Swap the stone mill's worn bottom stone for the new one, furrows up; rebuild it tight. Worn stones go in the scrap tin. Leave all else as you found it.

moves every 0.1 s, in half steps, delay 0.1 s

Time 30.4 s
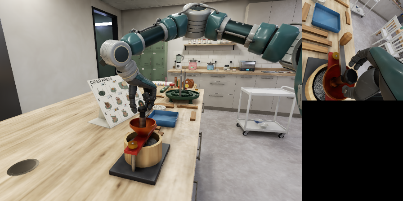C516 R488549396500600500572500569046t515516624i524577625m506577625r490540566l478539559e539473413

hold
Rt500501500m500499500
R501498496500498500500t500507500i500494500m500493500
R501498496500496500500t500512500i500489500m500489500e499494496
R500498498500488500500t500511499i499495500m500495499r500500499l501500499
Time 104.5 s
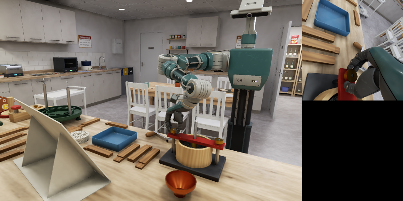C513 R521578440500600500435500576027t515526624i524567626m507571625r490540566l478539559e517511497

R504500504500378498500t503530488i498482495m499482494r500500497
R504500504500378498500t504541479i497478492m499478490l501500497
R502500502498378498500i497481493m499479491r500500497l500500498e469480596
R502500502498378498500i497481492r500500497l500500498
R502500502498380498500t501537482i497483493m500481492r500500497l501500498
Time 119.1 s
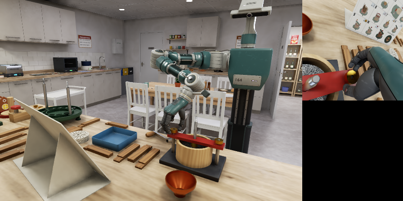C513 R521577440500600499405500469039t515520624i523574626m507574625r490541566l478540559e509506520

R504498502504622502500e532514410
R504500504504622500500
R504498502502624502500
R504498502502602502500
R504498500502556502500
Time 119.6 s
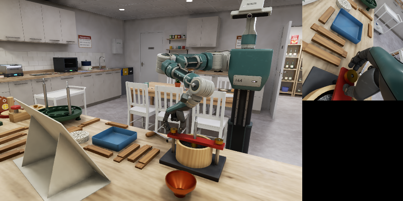C513 R521577440500600500428500569039t515520624i523574626m507574625r490541566l478540559e516511499

R504498502500518500500
hold
hold
Rt500504500i500495500m500495500e502484494
R502500498500498500500t500509500
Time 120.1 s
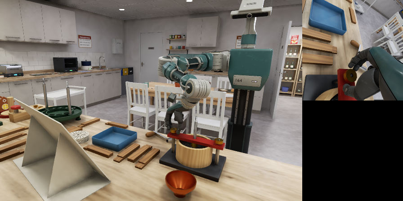C513 R521577441500600500447500585039t515520624i523574626m507574625r490541566l478540559e518514497

R502498500500496500500t500506501i500494500m500495500
R502498502500488500500t500503500i500494500m500495500
R502500502500450500500t500503500m499500500e490480518
R504500502500408498500t501511497i499495498m499494498r500500499
R504498502500382498500t502526491i498488496m499487495r500500497l500500498
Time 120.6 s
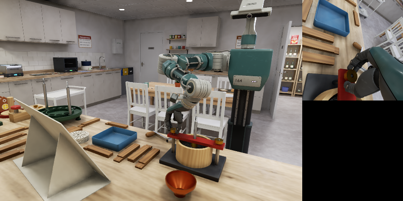C513 R521577440500600500429500570026t516527624i524566626m506569626r490541566l478540559e516508500

R504500504500378498500t503533486i498484494m500483492l501500497e470472570
R502500504498378500500t502534485i498483494m500483492r500500497
R502500502498378498500i498484494m500484493r500500497l501501498e469482598
R502500502498378498500t501531487i498486495m499485494l500500498
R502500502500380498500t500528489i498487496m499486495r500500497l500500498e479494610
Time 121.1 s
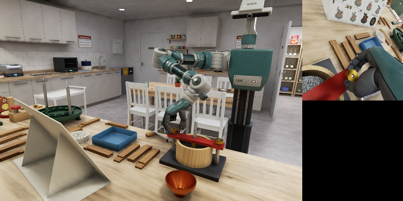C513 R522577440500600500402500482021t517529624i523564625m506567624r490540562l479540556e510504516

R502500502498382498500t499525490i499489496m500488495l500500498
R502500500498388498500t499521492i499491497m500490496r500501497l500501498e494494590
R500500500498402498500t499519493i499492498m500491497l500501498
R500500500498418498500i499493498r500501498l500501498
R500500500498428498500r500501498l500501498e502488522
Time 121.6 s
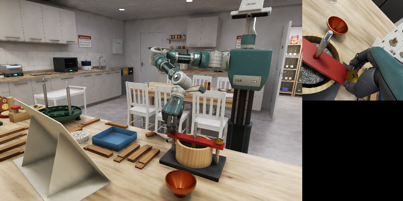C513 R522577441499600501461501408022t516529624i524564624m506567624r490541558l478541553e507502538

R500500498498434498500t499522493i499492498
R500500498498436498500t500524491i498491497m500489496r499501499
R500500498498438498500t500526491i498491497r499501499
R500500496498440498500t500525491
R502498496498436498500t500526490i499491497e498522482
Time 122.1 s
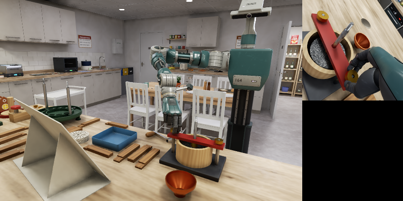C513 R521577441499600500519500402022t516528624i523564624m506566624r490542556l478542551e507500541

R502498494498428498500
R502498494498422498500
R500496494498414496500
R500496494500400496500e506524420
R502496492500386498500
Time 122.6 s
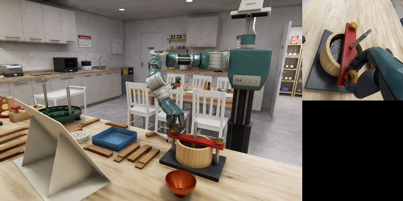C513 R521577442499600500573500432022t516528624i524564624m506566624r490543556l478542551e507507534

R502494492498378498500e523514382
R502494492498376496500e533510380
R502494492498378496500e539504382
R504494492500378498500t497525491i498489497m500488496
R506494494500378500500e542494410
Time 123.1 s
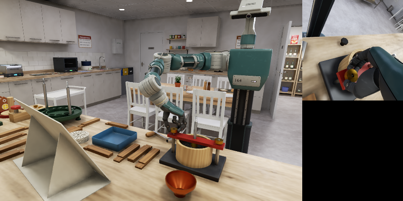C513 R520578441500600499596500528022t517530623i524565625m506567625r490543556l478542551e513510507

R506494496500378500500i498487496m500487495
R506494496500378498500t497522492i498488496e530484450
R506496498500392498500
R508496498502434500500t498520493i498490497m499488495
hold
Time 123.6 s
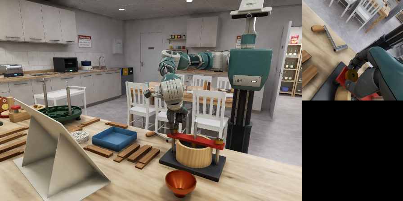C513 R520577441501600500525500597022t515530623i524565625m507568625r490543556l478542551e520507493

R508496500500496500500
hold
Rt500523492i498489497m500487495
Rt500515495i499493498m500491497
Rt500504499i500498499m500498499
R508496500500502500500t500499500i500501500m500501500
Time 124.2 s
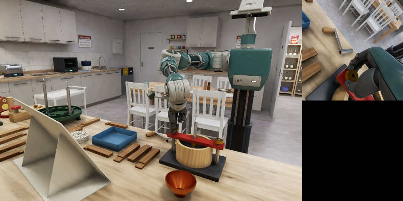C513 R520577441500600500513500599023t515529624i524565625m507568625r490543556l478542551e520506492

R506496500500504500500t500499500i500502500m500502500
R506496500500520500500t499499500i500502500m500502500
R506496500500562500500t499498500i500502500m500502500e496512502
R504498500500600502500t499493500i500506500m500505500r500499502l500499501
R502500500500620502500t500493500i499507500m500503500r501497503l501497503
R504500502500622500500i499506500r500498506l500499504e468514556
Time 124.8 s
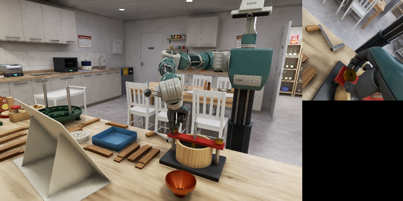C513 R521577440500600500549500587031t514525624i524570625m507572625r490542556l478542551e519508494

R506498502500622500500i500501500r500499504l500499503
R506496502500622500500r500500503l500501504e461496592
R506498502500622500500r500500502l501499504
R506500502500622500500r500500502l501499504
R506502502500622502500r500500502e475492612
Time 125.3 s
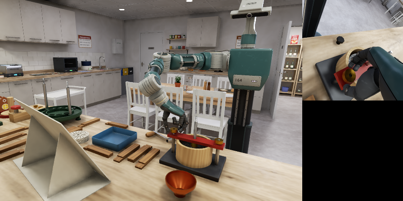C513 R521577440500600500600500499039t514520624i524574625m507574625r490540562l478540557e510509514

R506500502500620502500r500500502
R508498502500608500500r500500502e494476582
R508498500500598500500r500500502e498470560
R506500498500586502500e502458538
R504500500500572502500
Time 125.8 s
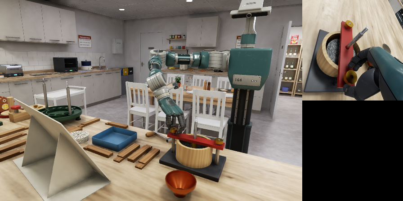C513 R521577441500600500554500416039t514520624i524574625m507574625r490540565l479539559e507504537

R504500502500564502500e504474514
R504498502500560502500e500500516
R504500502500562500500e498524514
R502500500500568502500e498532504
R500500500500574502500
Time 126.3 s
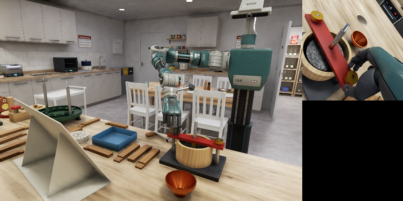C513 R521577441500600500500500400039t514520624i524574625m507574625r490540566l479539559e507500541

R502496498500580502500
R500496498500592502500
R502498500502604502500
R502500500502614502500e507504408
R502498500502620504500
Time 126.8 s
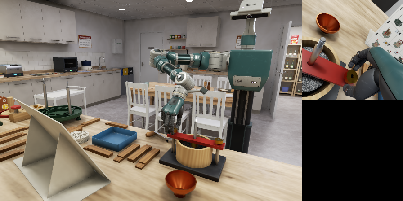C513 R521577441500600500432500426039t514520624i524574625m507574625r490540566l479539559e507505533

R502498500502622504500e523508388
R502500500502622504500
R502498500502622502500e531520406
R504500502504624500500
R504500502504624500500
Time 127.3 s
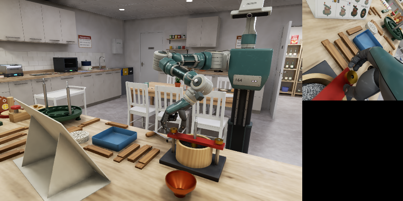C513 R521577440500600499402500522039t514520624i524574625m507574625r490540566l479539559e512508508

R506500502502618502500
R504498502502578502500
R504496502500534500500
R502496502
Re514414476
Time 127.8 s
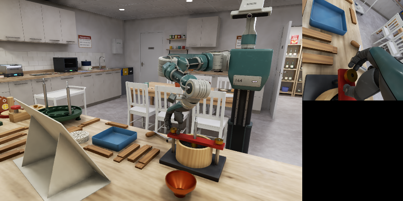C513 R521577440501600501447500585039t514520624i524574625m507574625r490540566l479539559e518514497

hold
hold
Rt501504500i500496500m500495500e502482494
Rt501510500i500490500
R504498502500496502500i500494500m500495500
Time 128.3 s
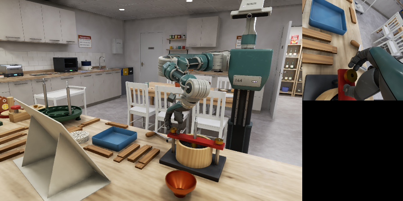C513 R521577440501600501447500585035t515522624i524572625m507572625r490540566l479539559e518511496

R504500502500486500500t500503500i500496500m500495500
R502500502500450500500t500497500i500501500m500495500e490482518
R502500502500408498500t501514496i499492498m499493497r500500499l500500499
R504500502500384498500t502529490i498485496m499488495r500500497l501500497
R504500502500378498500t502528490i498487496e472472566
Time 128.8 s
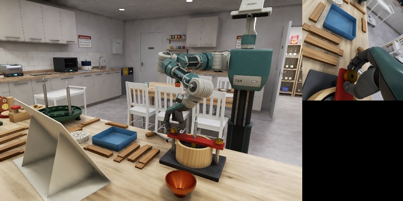C513 R521577440500600501422500563025t516526624i524566625m506567625r490540566l479539559e516508500

R502500502500378500500t502530488i498486495m500487494r500500497
R502500504498378498500t502533486i497485495m500486494r500500497l501500497e471478594
R502500502498378498500t502534485i497484494m500485493
R502500502498380498500t502537484i497482494m499482493r500500497
R502500502498382498500t501533486i498483495m499484494r500500497l500500498e487498604
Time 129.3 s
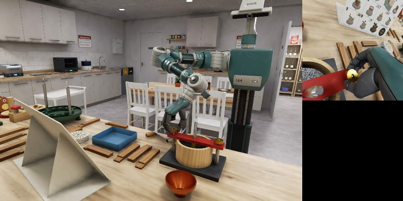C513 R522577440500600501408500462021t517529624i523564625m506566625r490540561l480539555e509502521

R502502502498388498500t500528489i498486496m500487495
R502502500498402498500t500524492i498488497m500489496r500501498l500501498
R502502500498418498500t500520494i499490497m500491497
R500502500500428498500t500517495i499492498m500492498r499501499l500501499
R500502500500434498500t500514496i499494498m501494498r499501499l500501499e502488508
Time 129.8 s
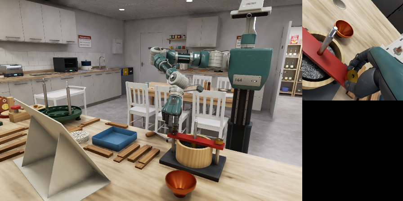C513 R521577441499600500473500404022t515528624i524564625m505566625r491540558l479540552e507502540

R502502500500436498500t500513497i499495499
R502502500500438498500m500495498r500501499l500501499e500498494
R502502498500440496500t501518495i499494498m500493498r500501499
R502500498498438496500t501519494
R502500498498428496500m500494498r500502499
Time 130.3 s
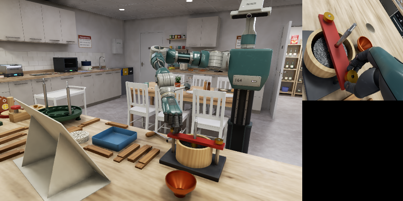C513 R521577441499600500529500404023t515527624i524563625m506566625r490541557l478541551e507500540

R502500498498420498500t501520494m500493498e498532458
R502498496498410498500t501522493i499492498m500492497
R502498496500396498500t501524492i498491497m499491496e504524416
R502498496500384496500
R502498494500378496500t500523492m499491497e525514384
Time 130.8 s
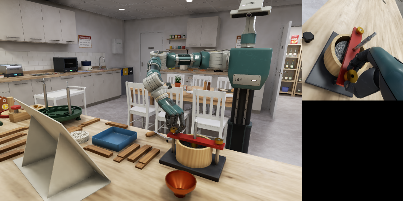C513 R521577441499600499585501448022t516528624i524564625m506566625r490543556l478541551e507507529

R502496494498376496500t500525492i499489497m500490497
R504496494498376498500t499526491i499487496m500489496e539504384
R504496494500378498500t499525491i498487496
R504496496502378500500t499522492i498488496m500489496e542492410
R506498498502378500500t499520493i497489497m500490496
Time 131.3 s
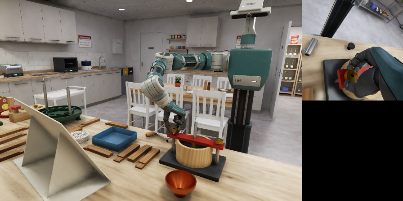C513 R520577441501600499581500558022t516529624i524565625m506567625r490543556l478541551e517509499

R506496498500378500500t499519494i498490497e528486448
R506496498500396498500t500518494
R506498500502440498500
R506498500502478500500t501517495
Rt501518494
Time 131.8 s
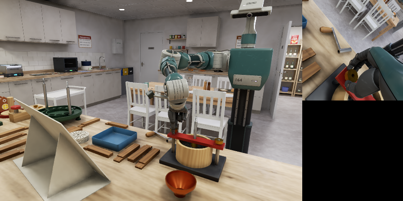C513 R521577441501600500515500599022t514529624i524565625m507568625r490543556l478541551e520506492

Rt502519494
hold
R506494502t502521493i498490497m499489496
R506490502
R506488500
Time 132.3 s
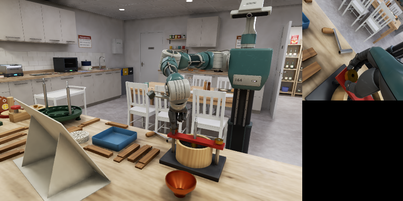C513 R521577441501600500514499599022t514529624i524565625m506568625r490543556l478541551e520506492

R506490500t502521493i498489497e504492496
hold
R504494502
hold
hold
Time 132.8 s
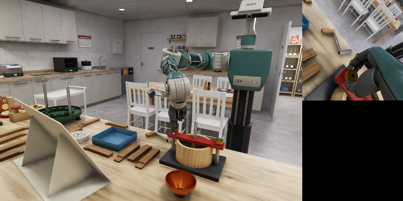C513 R521575441501600500514499599022t514529624i524565625m506568625r490543556l478541551e521505492

R504480500500504500500t502520494i498490497
R504466502500510500500
R500466510500530500500
R492484520500550502500t503519494m500490496
R486502528500562500500t503518494i499491497e480508530
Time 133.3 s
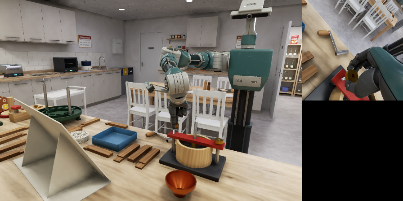C513 R521571441501600500523500597022t514529624i523565625m506568625r490543556l478541551e520503494

R486514528500566500500
R488516526500568500500
R490518526500570500500t502520494i498490497
R490516524500568500500t502521493i498489497m500489496
R492516524500568502500t503522493
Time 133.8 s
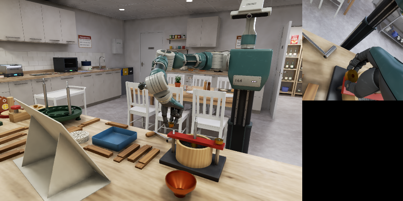C513 R517574447501600500572499569022t515529624i524564625m506567625r490543556l478541551e514507505

R492516522500568502500e480506560
R494516522500568500500t503521493e482502564
R492514520500568500500e484504564
R494516520500568500500t503520494i498490497m500490497e486508570
R492514520500570500500e488506572
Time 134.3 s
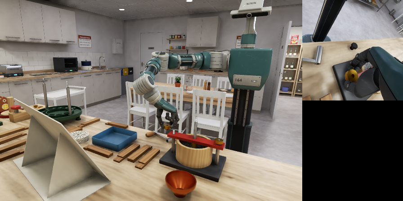C513 R513578453501600500599499516022t515529624i524564625m506567625r490543556l478541551e508508521

R494512520500570500500t503519494
R494512520500568500500t502518494i499491497
R494514520500568500500t502517495m500491497
R492514520500568500500
R492514520500568502500e504494570
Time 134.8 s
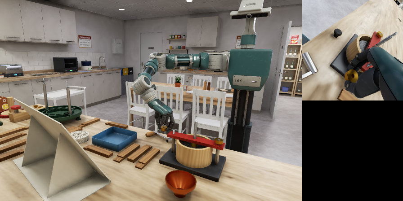C513 R510582458501600499587499451022t515529624i524564625m506567626r490543556l478541551e507510544

R494514520500568502500
R494514518500570502500
R494516518500570500500
R492514518502570500500
R492514520502570500500
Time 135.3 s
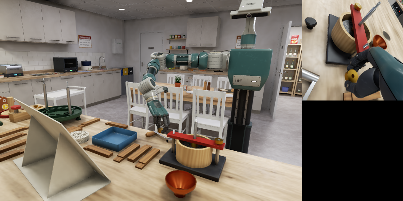C513 R507586462500600499549499413022t515528624i524564625m506567626r490543556l478541551e509509557

R492514520502568502500
R494514520500566502500
R492514518500566502500
R490514518500566502500
R490514520502566502500
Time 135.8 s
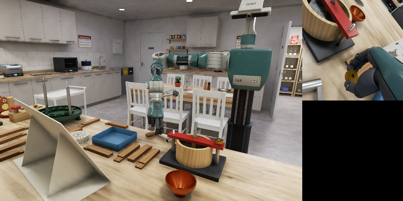C513 R505590467499600499493499400022t515528624i524564625m506567626r490543556l478541551e512509567

R490514520500568502500
R488514520500570502500
R486516522500570502500t503517495
R486518522500570502500
R488522522500570502500
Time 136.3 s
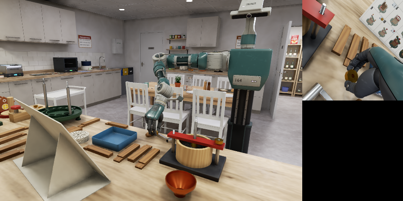C513 R501594473499600500439499421022t515528624i524564625m506567626r490543556l478541551e512511568

R488528522500570502500
R494532516500558502500
R498534510500542500500
R500532504502522500500
R502528502
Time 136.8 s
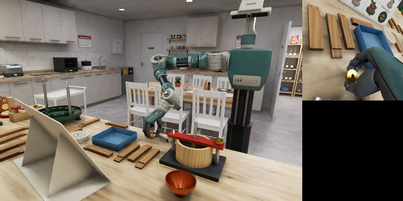C513 R499602477499600500407499462022t515528624i524564625m506567626r490543556l478541551e509514559

R504518502
R504506502500500500500
Rt503518495
hold
R504502500500500500500t503517495i498492498m500492497
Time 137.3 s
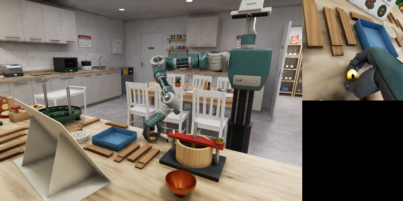C513 R498606477499600501406499466022t515528624i524564625m506567625r490543556l478541551e509516557

Rt501508498i499496499m500496499
Rt500499500i500501500m500501500
hold
Rt500499500i500502500m500502500
Rt500498500i500502500m500502500
Rt500496500i500504500m500504500
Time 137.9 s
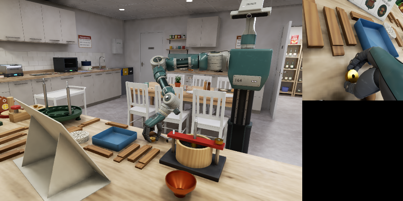C513 R498606477499600501406499466027t515526624i524566625m506569625r490543556l478541551e509516556

Rt500492500i500509500m500508500r500498504l500500503
Rm500506500r500499504l500499503
Rm500503500r500498507l501498506
Rr500500504l500499504
Rr500500504l500500503
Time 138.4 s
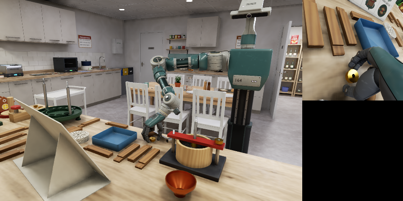C513 R499606477499600501406499466042t515518624i524575625m506576626r490541561l479540556e509516556

Rr500500502l500500502
Rr500500502
hold
Rr500499501l500500501
Rr500499501
hold
Rr500500501
R502498502
R502498504
Rl501499501
hold
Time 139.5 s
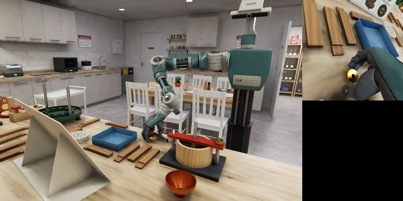C513 R498606477499600501406499466043t515518624i524575625m506576625r490540566l478540559e509516557

hold
R502480500
R506460498500502500500
R516438488500506500500
R530426474500514500500
R544416460500522500500
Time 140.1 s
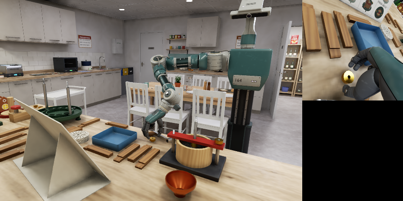C513 R499599477499600501405499468043t515518624i524575625m506576625r490540566l479539560e509514558

R554410452502528502500
R556408450502534502500
R556408450502538500500e490476410
R556408450500540500500
R558408448500542502500
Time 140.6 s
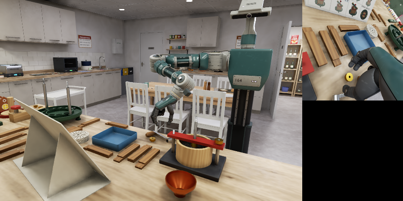C513 R512577465499600501400499493043t515518624i524575625m506576625r490540566l479539560e507511542

R562414444502546502500
R566422440502546500500
R572434434500546500500e541404374
R578446430500546500500e557382376
R582456426500548502500e573400376
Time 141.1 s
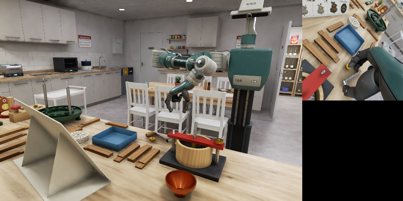C513 R528557451500600501405500531043t515518624i524575625m506576625r490540566l479539560e511501513

R588476424502546500500e581434384
R586488422500544500500e593442391
R586498424500542500500e601454399
R584516426500540500500e605474405
R580536430498538500500e592510413
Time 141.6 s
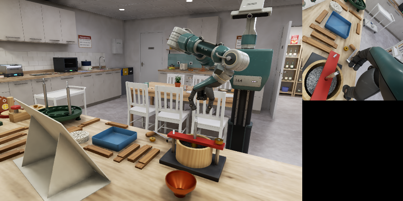C513 R549551431500600501425499566043t515518624i524575625m506576625r490540566l479539560e533481484

R562564446498534500500e572538428
R542582466500528500500e566534444
R520574484500520500500e556514462
R510550494498512500500e540504476
R504524502e516502490
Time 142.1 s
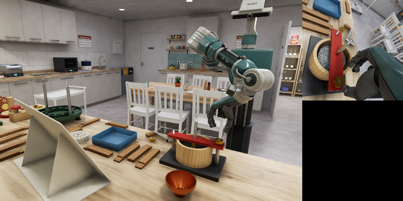C513 R563566419500600502445499584043t515518624i524575625m506576625r490540566l479539560e553485467

hold
R500498502500500500500
hold
hold
R504500502
